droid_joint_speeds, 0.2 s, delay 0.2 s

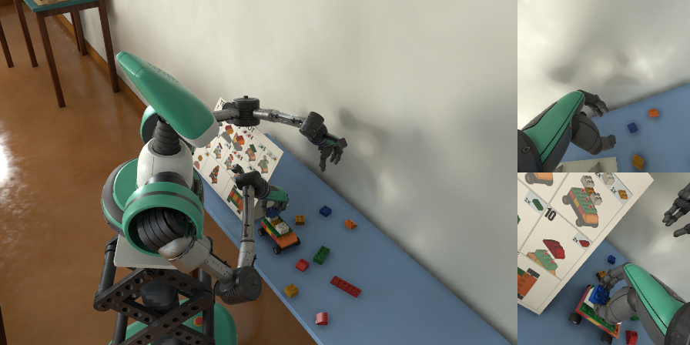R joints 44 6 -72 113 10 -90 48, 355 146 95, 3 -1 -100, 85 52 2, 25, tips 15 25 124, 24 66 125, 6 65 125, -10 43 56, -22 42 51. L joints 78 40 -60 106 40 -115 89, 538 198 254, 0 0 -100, -71 -70 0, 44, tips 15 -17 124, 24 -76 126, 6 -76 125, -10 -40 66, -21 -39 59. Torso joints 245. Base. Camera 190 -1113 1285, 7 78 -63, 100 -7 3

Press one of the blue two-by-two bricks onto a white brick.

[0.02, -0.01, 0.03, 0.07, 0.03, -0.08, -0.01, 0.89, 0.000, 0.000, 0.000, 0.000, 0.000, 0.000, 0.000, 0.000, 0.000, 0.000, 0.000, 0.000, 0.000, 0.000, 0.000, 0.00, 0.00, 0.00, 0.01, 0.00, -0.01, 0.01, 0.54, 0.000, 0.000, 0.000, 0.000, 0.000, 0.000, 0.000, 0.000, 0.000, 0.000, 0.000, 0.000, 0.000, 0.000, 0.000, -0.001, 0.000, 0.000, 0.00]
